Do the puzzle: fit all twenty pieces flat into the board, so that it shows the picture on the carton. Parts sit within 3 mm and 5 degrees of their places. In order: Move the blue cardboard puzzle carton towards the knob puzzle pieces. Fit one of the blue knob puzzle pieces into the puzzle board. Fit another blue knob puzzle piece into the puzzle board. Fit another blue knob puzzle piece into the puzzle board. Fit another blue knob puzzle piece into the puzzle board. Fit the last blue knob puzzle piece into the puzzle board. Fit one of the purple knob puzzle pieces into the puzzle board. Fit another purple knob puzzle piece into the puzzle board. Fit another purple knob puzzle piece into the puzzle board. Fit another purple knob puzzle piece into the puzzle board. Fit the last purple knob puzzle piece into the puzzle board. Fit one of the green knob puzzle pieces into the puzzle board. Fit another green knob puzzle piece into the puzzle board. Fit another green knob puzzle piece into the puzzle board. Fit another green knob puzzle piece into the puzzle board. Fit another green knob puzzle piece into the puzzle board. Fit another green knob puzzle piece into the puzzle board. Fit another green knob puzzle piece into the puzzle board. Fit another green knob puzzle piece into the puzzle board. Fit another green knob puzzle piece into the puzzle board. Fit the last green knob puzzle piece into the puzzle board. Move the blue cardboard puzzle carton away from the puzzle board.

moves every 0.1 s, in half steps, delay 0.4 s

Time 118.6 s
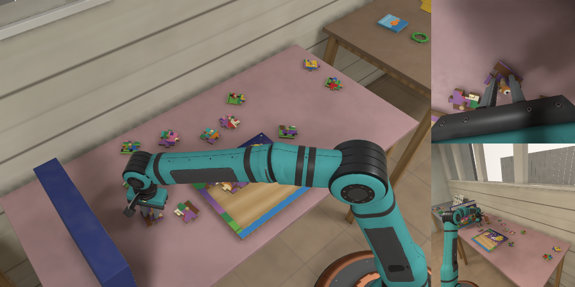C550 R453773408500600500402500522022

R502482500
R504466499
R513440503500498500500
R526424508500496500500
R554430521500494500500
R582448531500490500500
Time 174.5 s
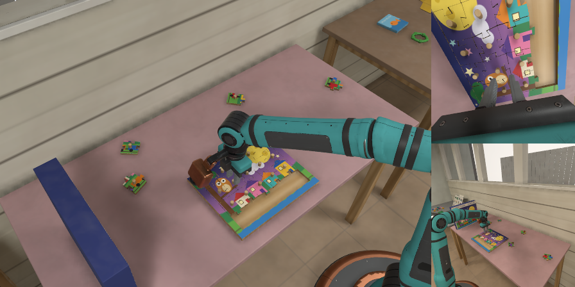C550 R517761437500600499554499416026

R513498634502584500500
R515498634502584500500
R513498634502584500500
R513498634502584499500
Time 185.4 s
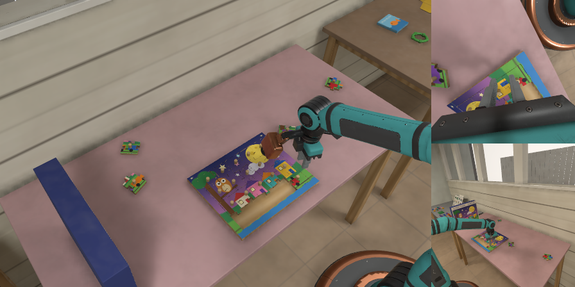C550 R577762455500600500522500402026

R567498644502572500500
R567498645502570499500
R564500644502572499500
R565500644501570497500
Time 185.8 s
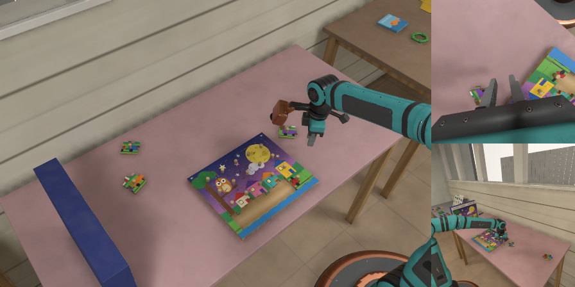C550 R587761478500600499482499402026

R565500644501570497500
R564500644502570499500
R562500644501572499500
R563500644501572498500
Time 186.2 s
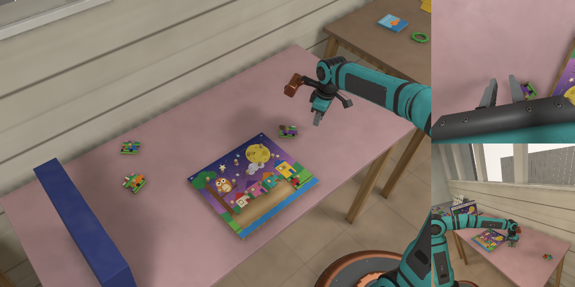C550 R598761502499600499445499417026

R563500644502570497500
R564500643502570496500
R562500643503570499500
R561502642502572499500
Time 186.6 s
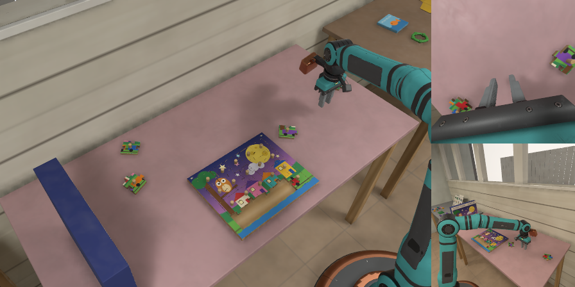C550 R608761525499600499416499445026

R559508638502568498500
R555518628500564498500
R547526609500554500500
R535528578502540500500
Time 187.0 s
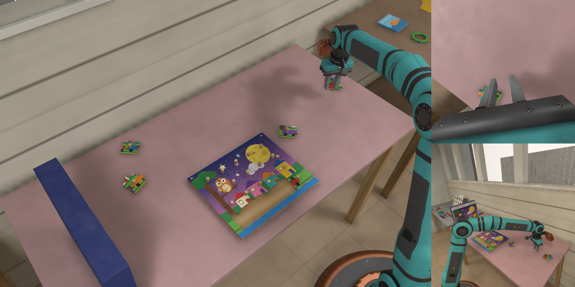C550 R618761549500600499402500482026

R522524549502524500500
R510514522
R503506510
hold
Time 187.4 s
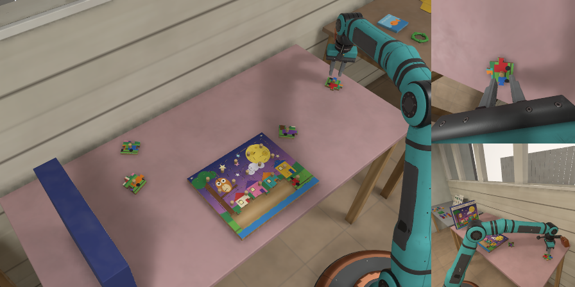C550 R628764571500600499402500520026

hold
hold
hold
hold
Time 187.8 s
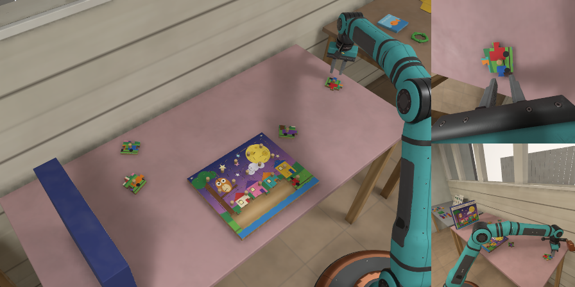C550 R630767577500600500405500530026

R499496496
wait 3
R496498489
R493504477
R486514461
R485524450
R486530454
R489526466
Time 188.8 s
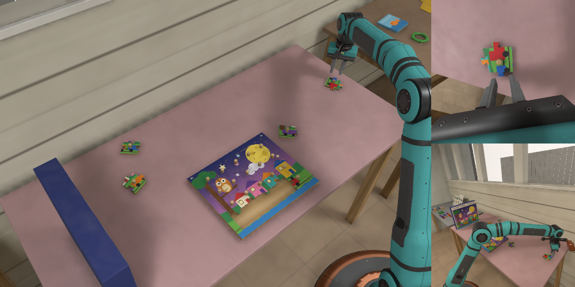C550 R630767577500600500405500530026

R493516479
hold
hold
R499498498500502500474
